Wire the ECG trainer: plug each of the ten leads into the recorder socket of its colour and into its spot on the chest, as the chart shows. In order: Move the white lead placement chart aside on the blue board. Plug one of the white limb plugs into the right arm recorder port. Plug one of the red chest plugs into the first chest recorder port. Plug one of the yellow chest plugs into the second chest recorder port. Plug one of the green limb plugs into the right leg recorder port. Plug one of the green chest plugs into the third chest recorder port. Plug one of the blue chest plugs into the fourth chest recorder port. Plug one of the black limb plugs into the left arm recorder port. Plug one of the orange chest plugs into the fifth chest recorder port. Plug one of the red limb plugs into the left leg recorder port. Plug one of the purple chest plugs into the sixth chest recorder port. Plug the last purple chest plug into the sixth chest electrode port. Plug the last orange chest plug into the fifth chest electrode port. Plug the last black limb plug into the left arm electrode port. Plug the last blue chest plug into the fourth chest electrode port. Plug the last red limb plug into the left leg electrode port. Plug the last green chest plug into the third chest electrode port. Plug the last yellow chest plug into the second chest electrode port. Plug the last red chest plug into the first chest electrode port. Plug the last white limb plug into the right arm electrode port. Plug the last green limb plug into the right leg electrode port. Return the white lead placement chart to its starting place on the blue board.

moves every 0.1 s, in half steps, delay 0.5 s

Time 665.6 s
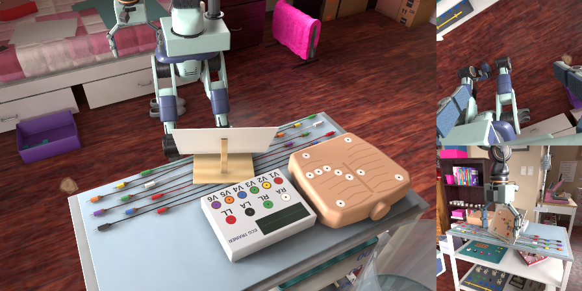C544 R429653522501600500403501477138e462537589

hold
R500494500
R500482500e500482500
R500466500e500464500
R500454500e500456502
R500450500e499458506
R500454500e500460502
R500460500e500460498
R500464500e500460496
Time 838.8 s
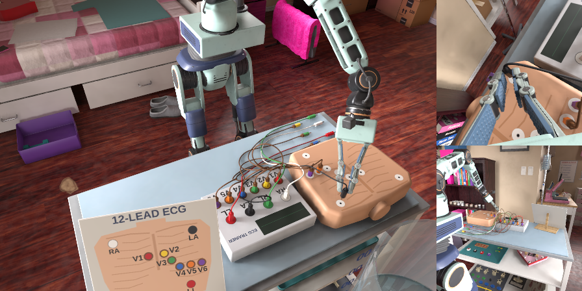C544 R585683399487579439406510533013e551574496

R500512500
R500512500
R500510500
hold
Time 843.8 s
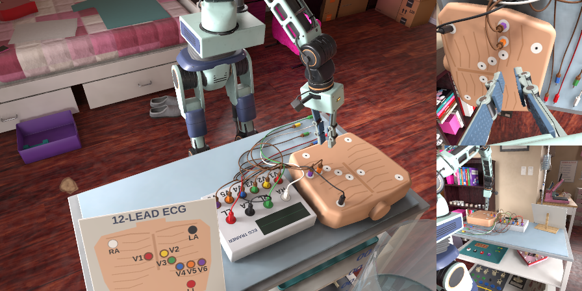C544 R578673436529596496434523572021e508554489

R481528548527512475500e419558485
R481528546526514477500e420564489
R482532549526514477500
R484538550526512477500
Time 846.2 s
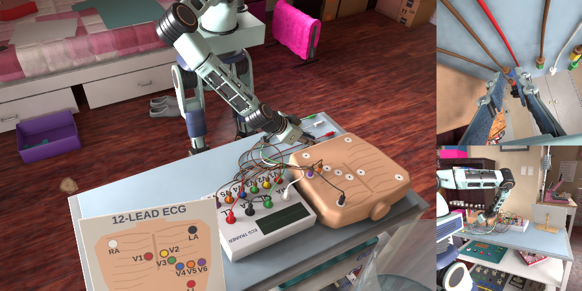C544 R582709472574561528465500594021e470605476

hold
hold
R502504494498502499500
hold
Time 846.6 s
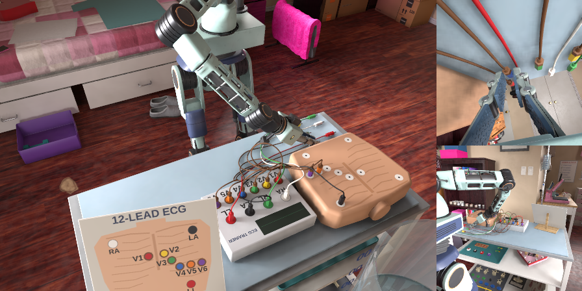C544 R582709473574561528465500594014e470606476

hold
hold
hold
hold
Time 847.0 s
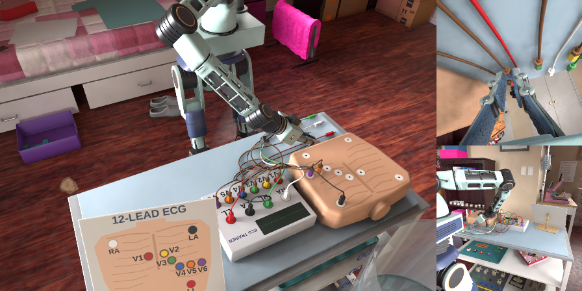C544 R582709473574561528465499594013e470606476

hold
R498476493494498505500
R495446490488496511500
R492418493483492515500
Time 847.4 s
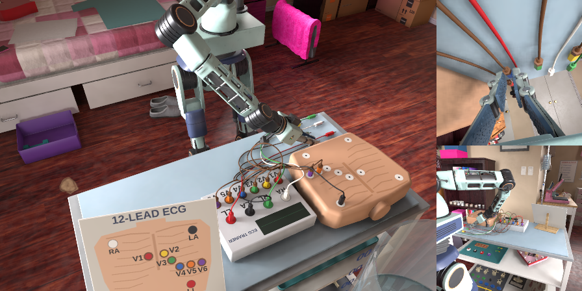C544 R582709473574561528465499594013e470606476

R490406491479488521500
R492416485478484524500
R497432482480482525500
R498448479481482526500e572406531
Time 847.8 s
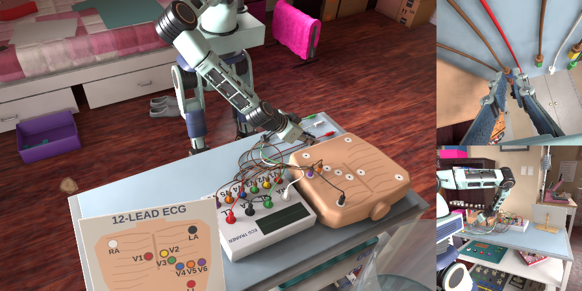C544 R581706472572563527464501593013e470604476

R500454475479484527500e575418534
R502462475479484527500
R503466476479482527500
R502470473479482527500
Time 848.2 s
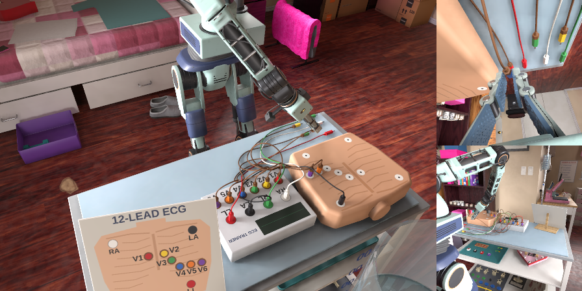C544 R580688469559578521455510589013e480574480

R503470471476484528500
R504472474477484526500
R505472472477484526500
R503476471477484526500
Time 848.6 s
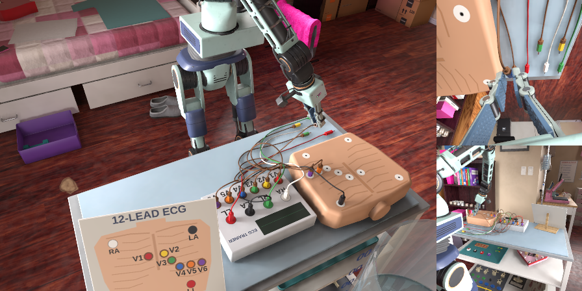C544 R580678464540590515442512580013e496556488

R505476472475484526500
R505480472474484523500
R505484470474484523500
R506488468472484523500
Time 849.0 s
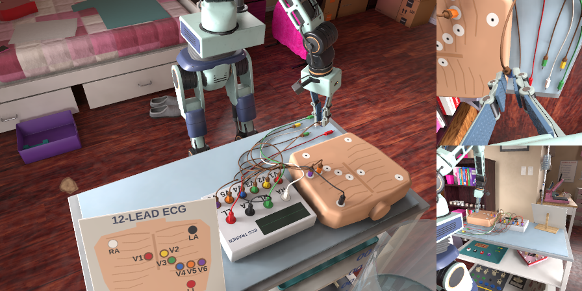C544 R580672458520598503429512570013e511547496

R508492469472486521500
R507498471471486518500
R508504469469484518500e550508526
R511512466467484517500e553514525
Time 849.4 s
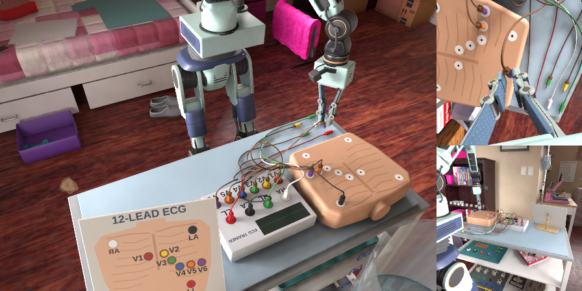C544 R581668452503599486420510558013e524543504

R510522463466486514500
R507542458469486511500
R503560457474488511500
R498566466483492507500
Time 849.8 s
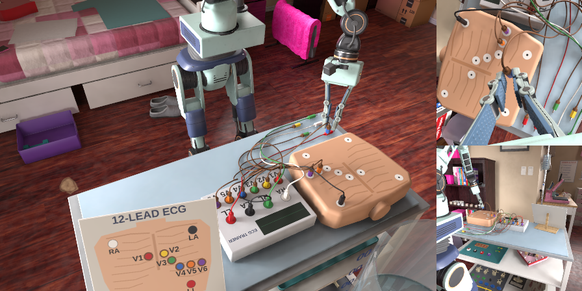C544 R582666445491594466412509547013e535543510

R496558478
R495534488
hold
hold
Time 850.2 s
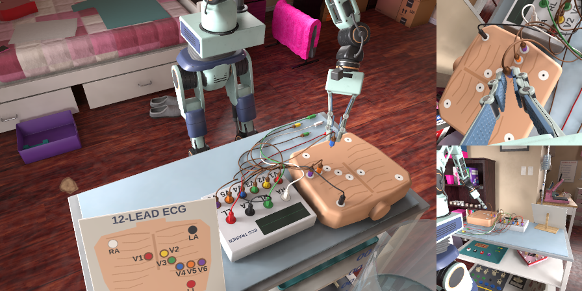C544 R584673436487582444407509535013e548548515

hold
R497508501502500501500
R497516501504500501500
R499518502
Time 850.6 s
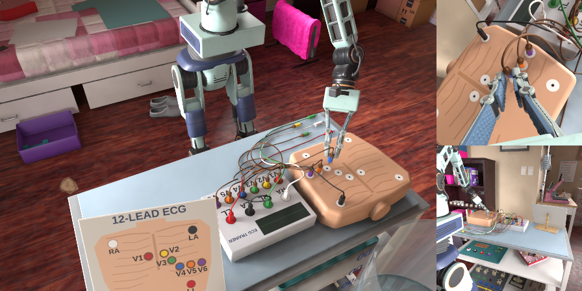C544 R584682432486578439406509532013e556558514

R500516500
R500512500
R500510500
R500510500
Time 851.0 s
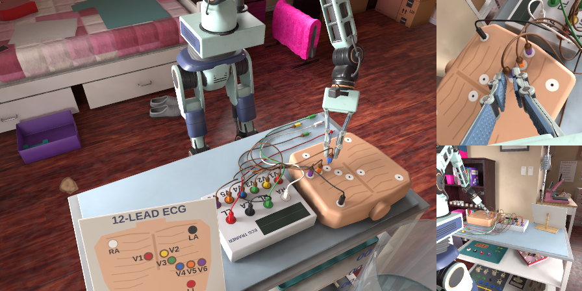C544 R583683432486579440406508532013e556558513

R500510500
R500510500
hold
hold
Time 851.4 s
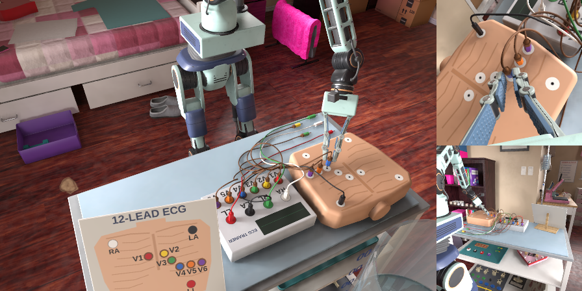C544 R583687432486579441406508532013e557560512

R499514502
R499522502
R501528503
R501530503
R501534503
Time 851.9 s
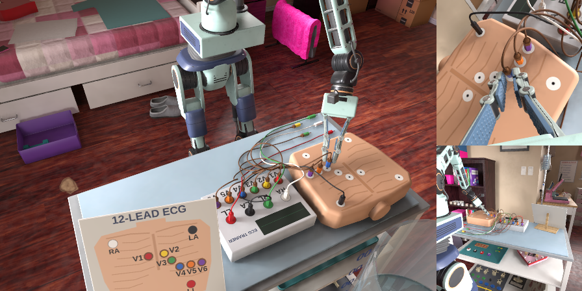C544 R583688432486579441406508533013e558561512

R501530504
hold
R501530504506498500500
R501520504
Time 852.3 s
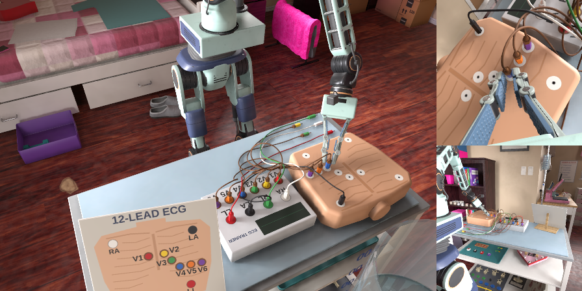C544 R583689432486578440406508533013e560563513

R499510502e486496485
R499502502
R499496502
hold
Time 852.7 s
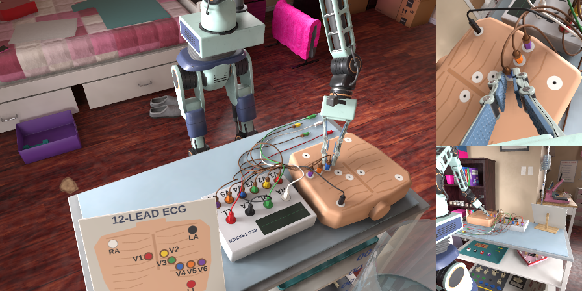C544 R583690432485577439406508533013e561564513

hold
R499496502500500500510
R499496502500500500508
hold
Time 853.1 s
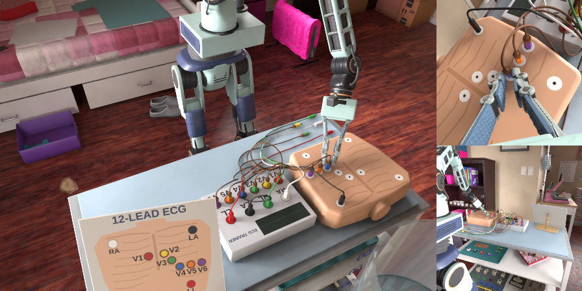C544 R583690432486579440406507532013e559563512

hold
hold
hold
R504474508
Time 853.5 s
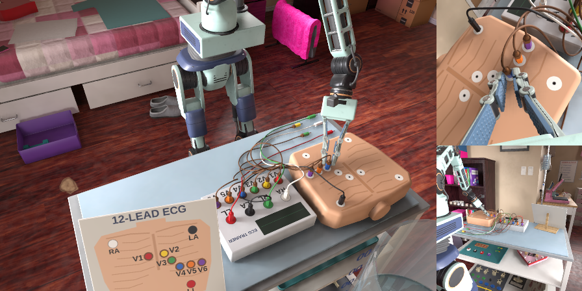C544 R583690432486579441405507532016e559563511

R505448518
R506424529503502497500
R505418537509506492500
R505434537517510486500
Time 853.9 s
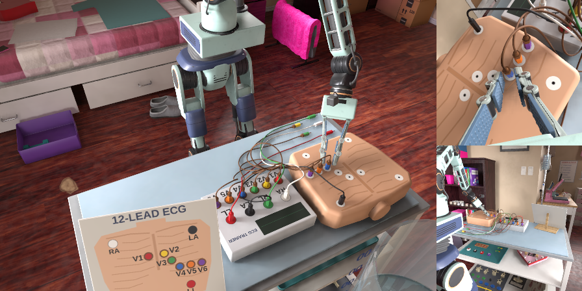C544 R583690432486579441405507532021e559562512

R503462537525512481500
R500486532528512479500
R501496530528512477500
R501500530528512477500
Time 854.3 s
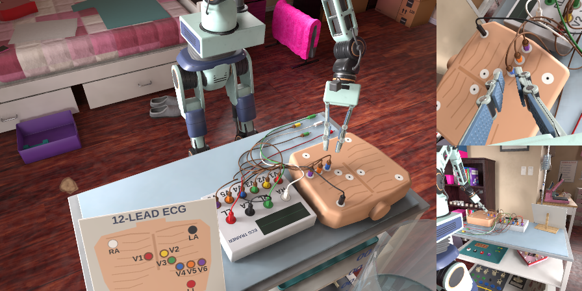C544 R584677437487580442406509533021e555554515

R500502527528512477500
R500504527528512477500
R502506528528512477500
R502508528528512477500e437510459
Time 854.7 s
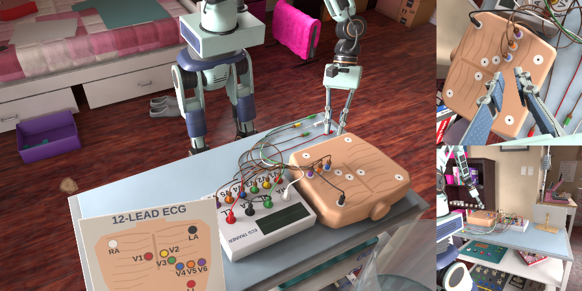C544 R585670445495590458411515543021e542544514

R500510527528512477500e436516457
R497512529528512477500e437518459
R499514531528512477500e437522459
R499518531528512477500e437530459
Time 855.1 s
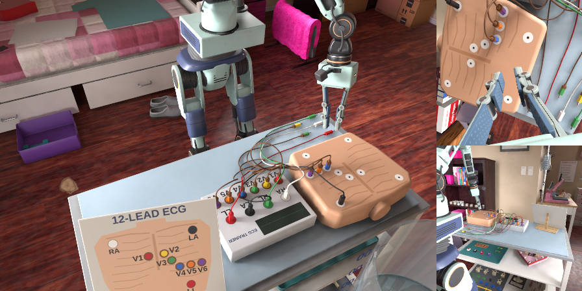C544 R585670451508597477418519554021e530542508

R499520529526512477500e435536459
R499520529526512479500e432542457
R497522530528512477500e430548457
R497526530528512477500e429556459
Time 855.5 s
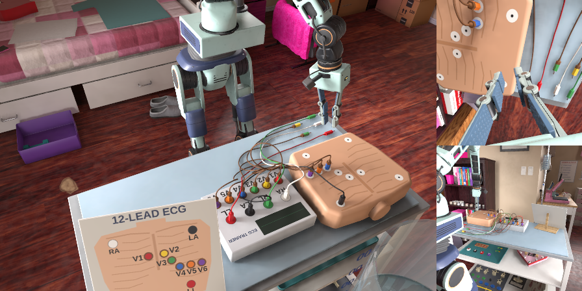C544 R585672457522597495427520565021e517545499

R497528530526512477500
R497528530526512477500
R497528530526512477500
R498532533528512477500
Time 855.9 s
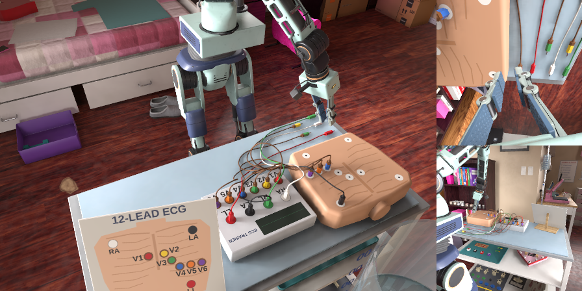C544 R585676464538592511437517575021e504552491

R500542534528512477500
R505558531523512480500
R510574528520510483500
R514570523512506489500
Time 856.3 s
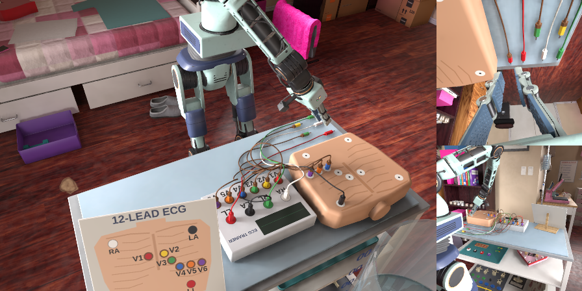C544 R585681470555580524447511584021e488565483

R511556512
R506532506500500500500
hold
hold
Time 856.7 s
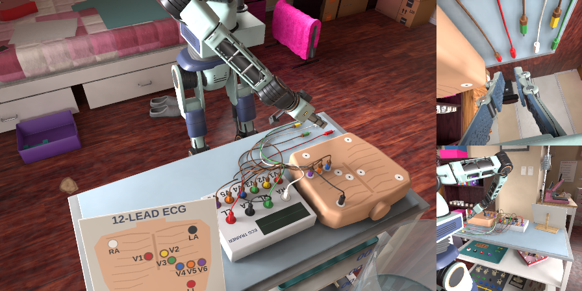C544 R585692477569565533455502589021e475586477

hold
R516506509
R533512521500502500500
R545520529
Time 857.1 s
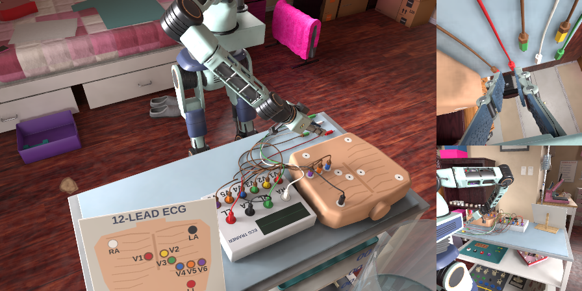C544 R587702480571561534457500590021e474601475

R545526531e532526491
R533530521e525532493
R516530509e514528496
R504518501500502500500e507516498
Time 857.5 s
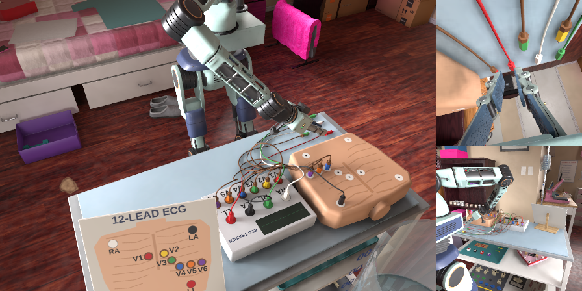C544 R590703481571561534457500590021e475601475

Re503506499
hold
R502506501499500502479
hold
